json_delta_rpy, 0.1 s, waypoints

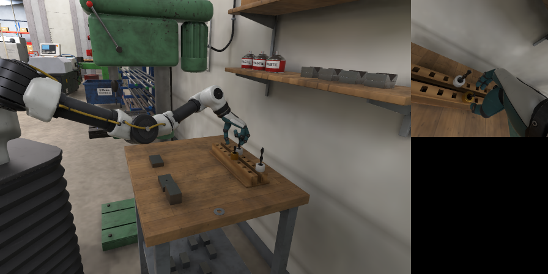R 586 -578 131, 0 0 -100, 48 -88 0, 42, tips 15 18 124, 24 75 125, 6 76 125, -10 41 65, -21 39 59. Camera -329 -813 489, 87 35 -34, 38 -92 3

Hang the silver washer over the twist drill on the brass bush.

{"arm": {"position": {"x": -15.4, "y": 13.7, "z": 19.3}, "rotation": {"roll": 0.2, "pitch": 0.5, "yaw": 0.7}, "thumb": {"thumb_x": 0.1, "thumb_y": -0.8, "thumb_z": 0.0}, "index": {"index_x": 0.0, "index_y": -0.1, "index_z": 0.0}, "middle": {"middle_x": 0.0, "middle_y": -0.2, "middle_z": -0.1}, "ring": {"ring_x": 0.0, "ring_y": -0.7, "ring_z": 0.4}, "little": {"little_x": 0.2, "little_y": -0.2, "little_z": -0.9}}}
